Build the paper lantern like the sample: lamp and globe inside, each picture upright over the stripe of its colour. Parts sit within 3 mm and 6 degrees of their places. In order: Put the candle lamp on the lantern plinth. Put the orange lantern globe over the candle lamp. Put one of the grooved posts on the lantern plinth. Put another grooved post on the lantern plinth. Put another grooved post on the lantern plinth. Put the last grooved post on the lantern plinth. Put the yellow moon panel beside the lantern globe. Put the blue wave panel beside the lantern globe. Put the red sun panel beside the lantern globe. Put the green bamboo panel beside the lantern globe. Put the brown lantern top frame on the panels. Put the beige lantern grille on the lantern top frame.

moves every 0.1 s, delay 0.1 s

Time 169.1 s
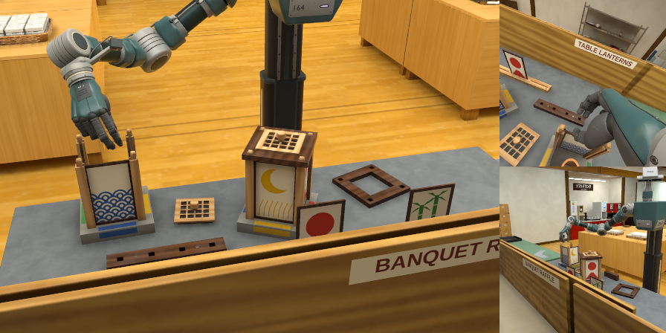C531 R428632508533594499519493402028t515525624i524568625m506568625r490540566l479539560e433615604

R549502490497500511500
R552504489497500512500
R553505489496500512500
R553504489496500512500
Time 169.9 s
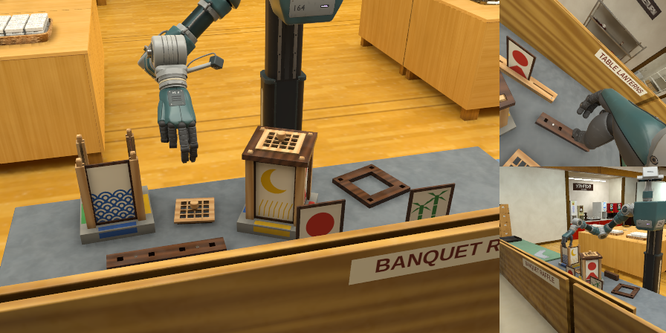C531 R471636497499600492523492403028t515525624i524568625m506568625r490540566l479539560e441621598

R553505489496500512500
R553506489496500512500
R554505490496500512500
R554504490496500512500
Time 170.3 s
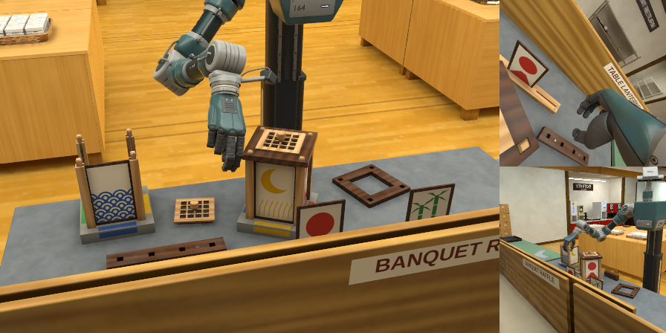C531 R493639492482597487524491403028t515525624i524568625m506568625r490540566l479539560e453625587

R554504490496500512500
R553505490496500512500
R553505490496500512500
R553505490496499512500
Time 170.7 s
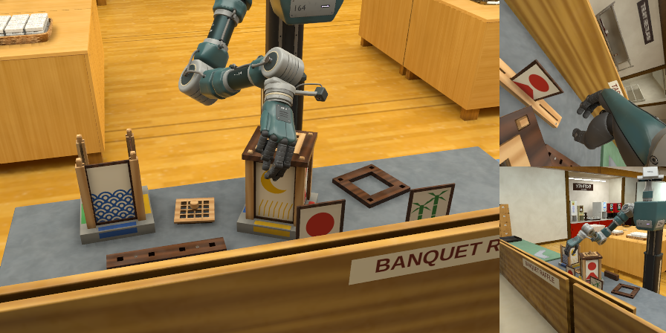C531 R515641486464592482525491403028t515525624i524568625m506568625r490540566l479539560e471628576

R553505490496499511500
R549505490496500510500
R544505492496500510500
R534506494497500508500
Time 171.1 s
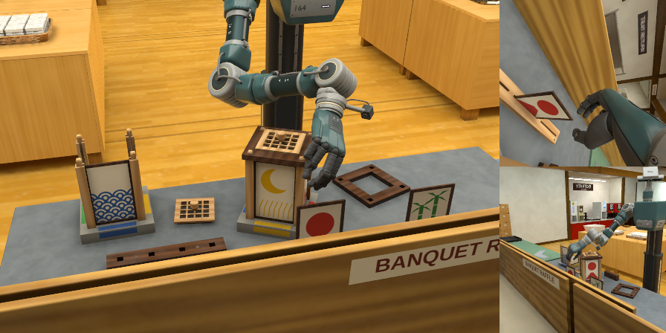C531 R536643481450584478526491404028t515525624i524568625m506568625r490540566l479539560e491626568

R524507495498499506500
R512509497498499503500
R503509498
R500506500500500500500
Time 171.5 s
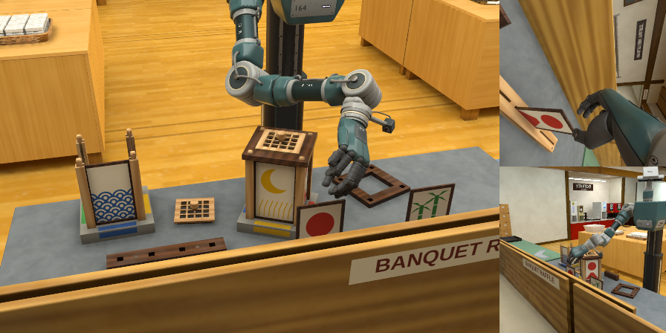C531 R545647478444579476527490404028t515525624i524568625m506568625r490540566l479539560e502625565

R500501501
hold
hold
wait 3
R500502501
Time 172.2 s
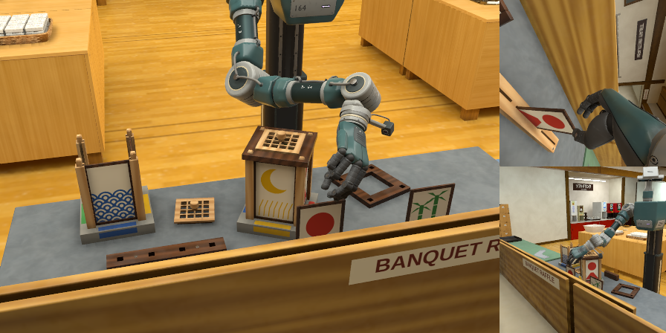C531 R544648478444579476527490404028t515525624i524568625m506568625r490540566l479539560e502625566

R498506500t500501500
R496510499i500499500m500499500
R495512498500501500500t500503500i500498500m500497500
R494512498t500504499i500499500m500498499
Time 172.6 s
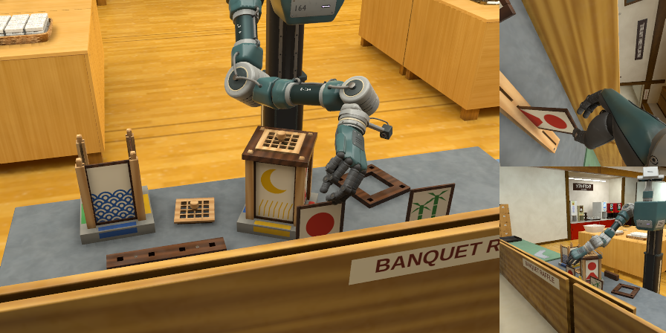C531 R543650478444579476527490404027t515526624i524568625m506568625r490540566l479539560e501625566

R494511499t500508498i499497499m500496498r500500497l500501498
R495509499t500504500i500496500m500496500r500501500l500501500
R497507500r500500501
Rt500500501m500497501r500500501l500500501
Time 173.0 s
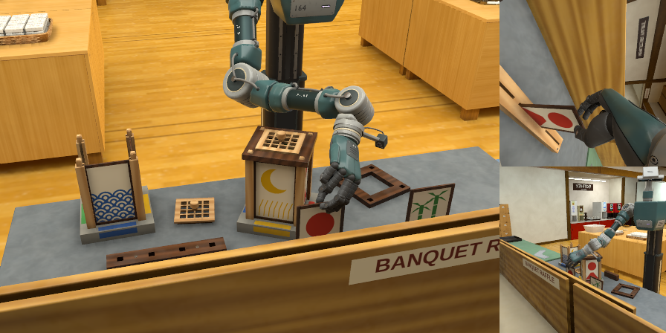C531 R541655477444579477527490404017t515532623i523565625m506564624r490540565l479539558e500626567

R500500501t500503500i500496500m500496500
Ri500496500m500495500
Rt500504500i500496500m500495500
Rt500503500i500495500m500495500
